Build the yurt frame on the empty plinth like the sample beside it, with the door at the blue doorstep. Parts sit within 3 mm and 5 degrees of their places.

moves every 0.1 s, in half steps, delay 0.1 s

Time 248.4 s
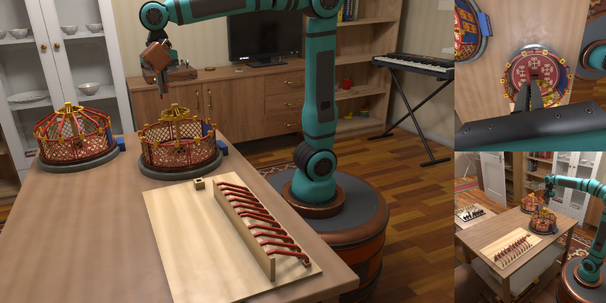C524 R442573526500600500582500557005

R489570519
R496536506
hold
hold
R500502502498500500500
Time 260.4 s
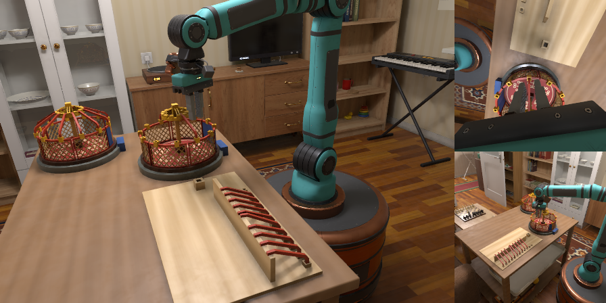C524 R477577476500600501445501416018

R586510364498410500500
R586520366498410500500
R579548375498418498500
R570580389498426498500
R556612414496442498500
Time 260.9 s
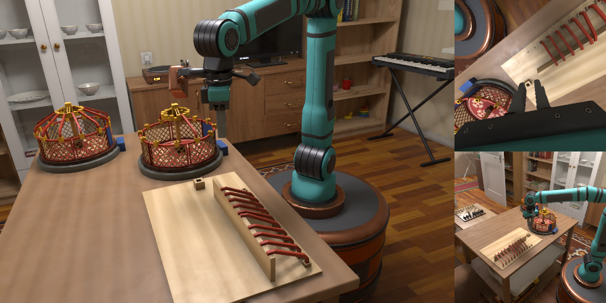C524 R495583447499600502510502401018

R543624437496456498500
R524602466498474498500
R509568485
R502534498
R500514502498500500500
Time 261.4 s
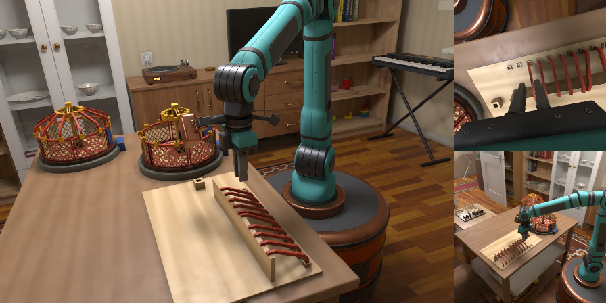C524 R503604435500600501536501407018

hold
hold
R498510502
R498520502500502500500
R498530502
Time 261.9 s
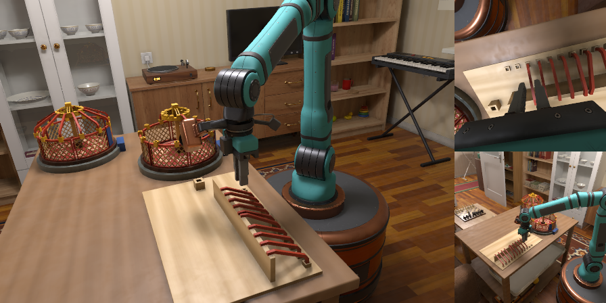C524 R503606435500600500536500407018

R498534502
R498534502
R498532502
R500526502
R500520502
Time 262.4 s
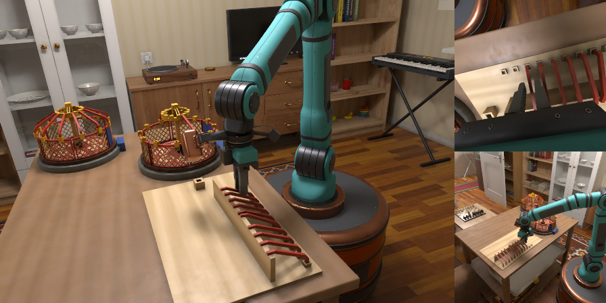C524 R502613435500600501535501406018

R500512504
hold
hold
R498500502498500500482
hold
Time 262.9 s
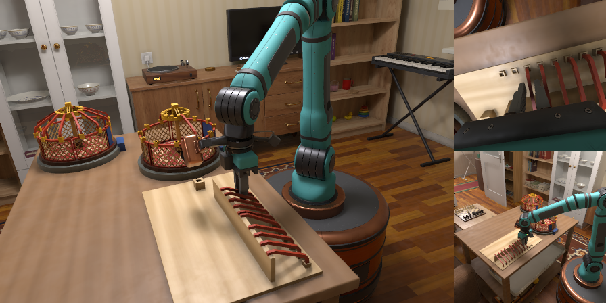C524 R503615435500600501535500406018

hold
hold
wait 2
R500490502
R500474502
R500436504
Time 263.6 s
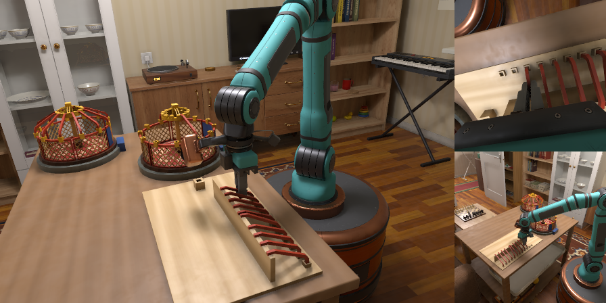C524 R502613435500600500535500406005

R497400508500502500500
R490370523500506500500
R481366543500514500500
R469384576500524500500
R456414605500534500500
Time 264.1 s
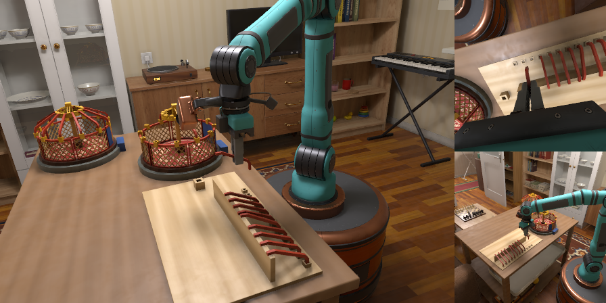C524 R500588442500600500527500404005

R447450629502540500500
R440478640502544500500
R438496644502546500500
R438502646502548500500
R437504648502548500500
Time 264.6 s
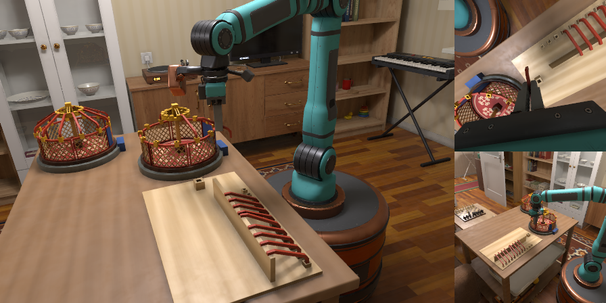C524 R487581471500600499494499400005

R438502646502546500500
R442504634502544500500
R450502617502538500500
R464504584502526500500
R478506551502514502500
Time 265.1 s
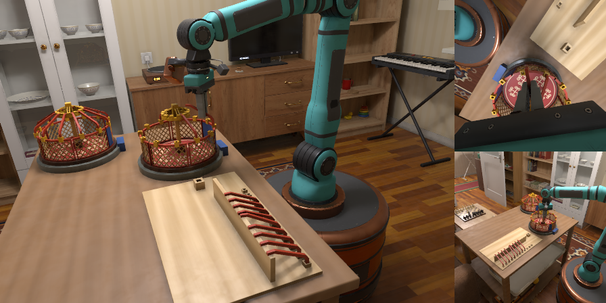C524 R475581499501600499463499407005

R490514523502506502500
R495520510
R498518504
hold
hold
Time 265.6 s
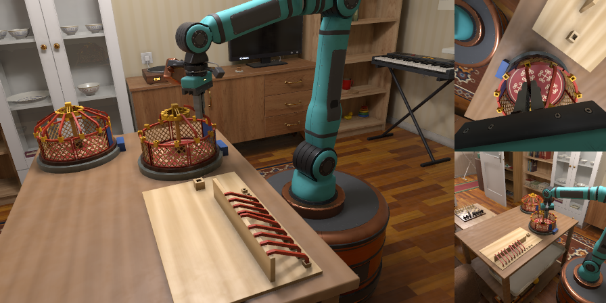C524 R474584501500600500460500408005

hold
R500506502
R498510502502500500500
R498514502
R498518502
R500518502
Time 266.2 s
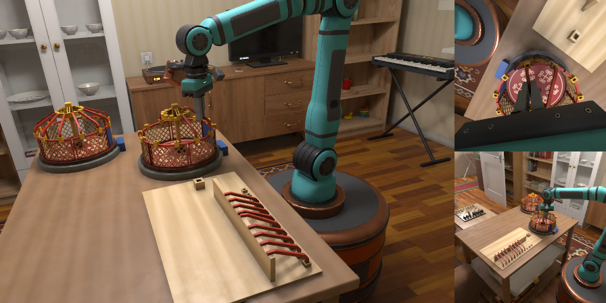C524 R474586501499600501460501408005

R500520502
R500518502
R500518502
hold
R498508504
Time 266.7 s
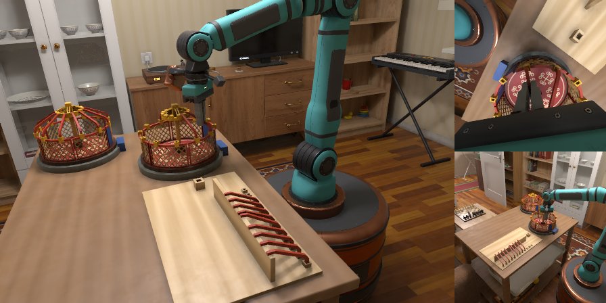C524 R474589501499600501460501408005

hold
hold
R500502502
R500502502500500500513
hold
hold
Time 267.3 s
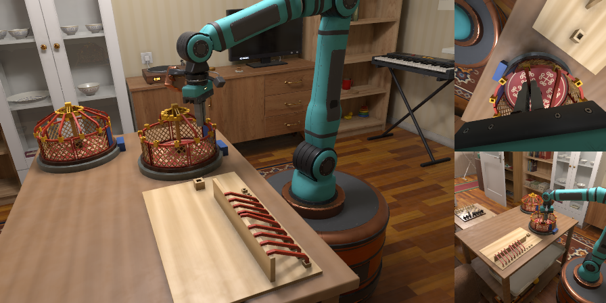C524 R474590501500600501460501408015

hold
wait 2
R498484502
R498464502
R500442504
R500432502
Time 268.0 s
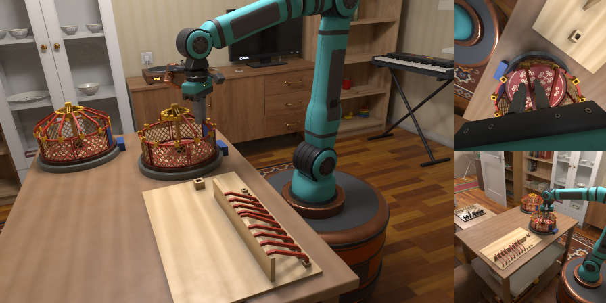C524 R474584501499600501460501408018

R507448488500496500500
R512472467500490500500
R529494430500478498500
R544500395500468498500
R555500368498460498500
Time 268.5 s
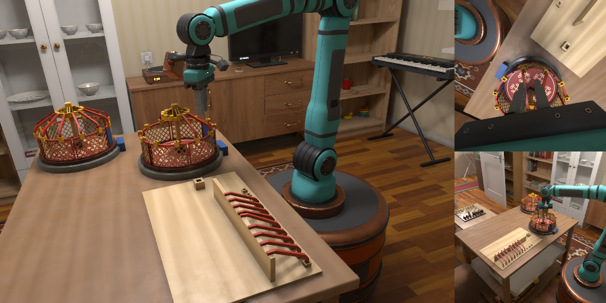C524 R479577490500600502471502404018

R562502356498456500500
R565502352498456500500
R565502350498456498500
R565510352496456498500
R562522354496456498500
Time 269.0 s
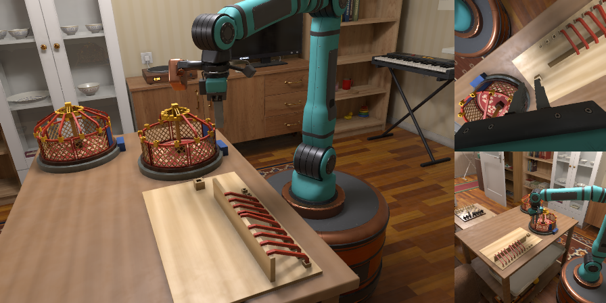C524 R493578457499600502505502400018

R558552366496458498500
R551582379498464498500
R541612405498472498500
R531624430498480498500
R519604461498488500500
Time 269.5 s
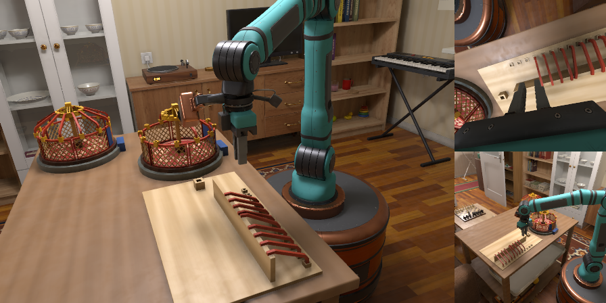C524 R504596431500600501531501405018

R507570484496494500500
R502532498
hold
R498504502
hold
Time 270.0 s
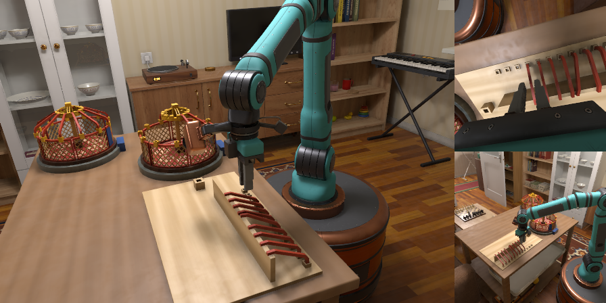C524 R505605429500600500534500406018

hold
R498510504
R498520502
R498530502
R498534502500502500500
R498534502
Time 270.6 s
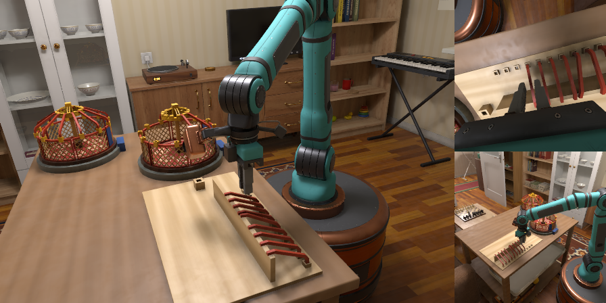C524 R505609429500600500533500406018

R500532504
R500526502
R500520502
R498512502
hold
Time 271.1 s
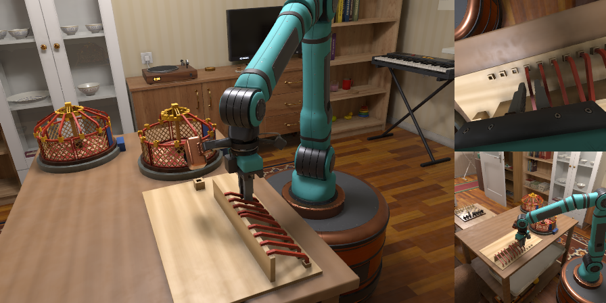C524 R505615429500600500533500405018

hold
R500500502500500500482
hold
hold
hold
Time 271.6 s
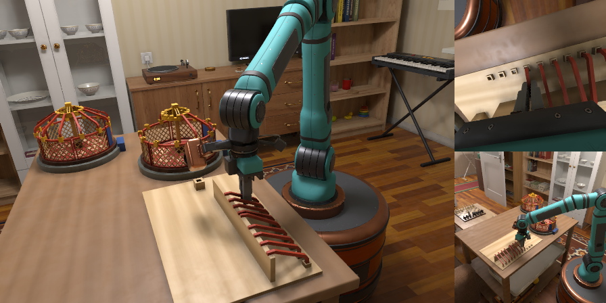C524 R505615429500600500533500405005

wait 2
R500490504
R500474504
R500434504
R498396504500498500500
R489366515500490500500
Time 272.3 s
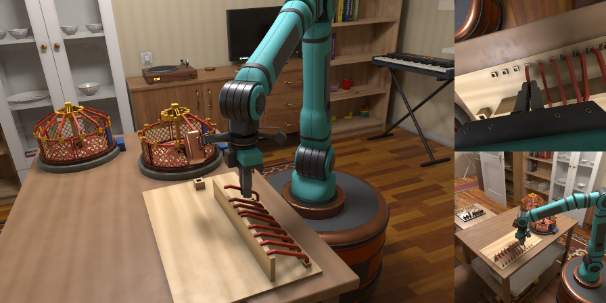C524 R505605429500600500533500406005

R476358528500478500500
R460360551500464498500
R447370568500450500500
R432388587500436500500
R421406601500426500500
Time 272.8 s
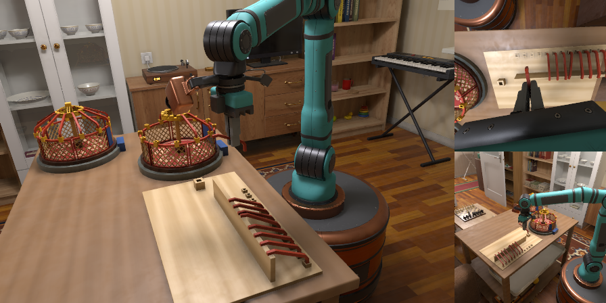C524 R496575440500600500560500420005

R412438612500418500500
R405464620500412500500
R403488625502408502500
R401498627502406502500
R401502627502406502500
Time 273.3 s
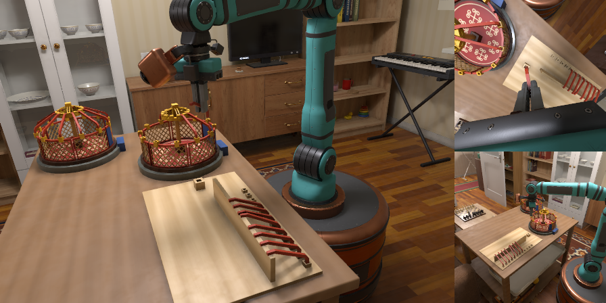C524 R475566466500600500597500476005

R401502627500406500500
R401502627500406500500
R401504627502406500500
R401504627502406502500
R401506625502406500500
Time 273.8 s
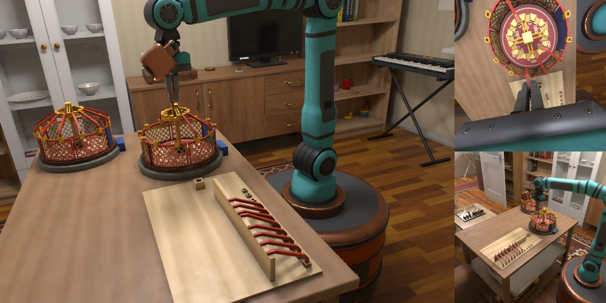C524 R453566494500600500588500548005

R403514623502408500500
R405530618502412500500
R423564597502428500500
R443594570502448500500
R469592540502472500500
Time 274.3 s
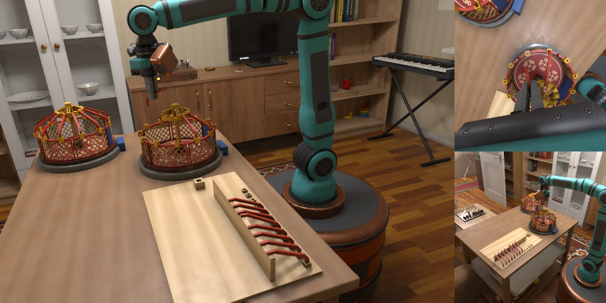C524 R434575517500600500544500590005

R487568517
R498536506500496502500
hold
hold
hold
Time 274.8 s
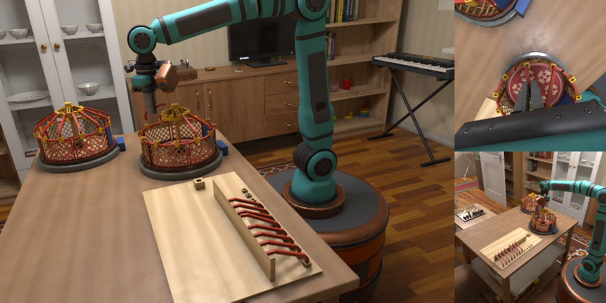C524 R433584519499600500539500592005

hold
R498506502
R498510500
R498514500
R498516502
R500518504
R500520504
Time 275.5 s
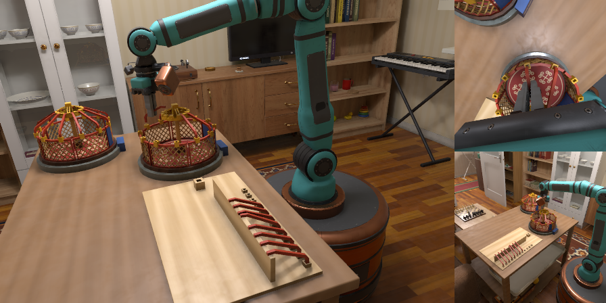C524 R433586519500600500539500592005

R500520502
R500520502
hold
hold
R498502504498500500500
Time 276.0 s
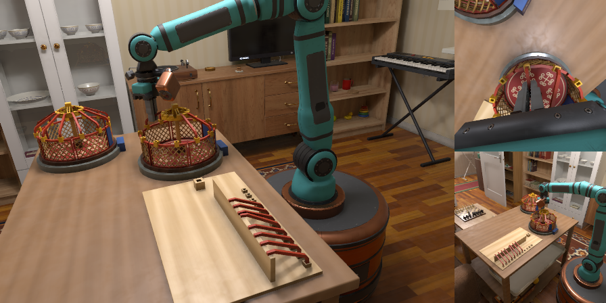C524 R433590519500600500539500592005

hold
hold
R500502502
R500502502500500500513
hold
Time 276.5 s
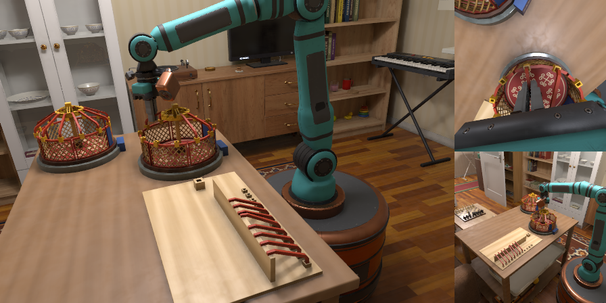C524 R433590519500600500539501592005

hold
hold
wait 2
R500486502
R500464502
R500428502
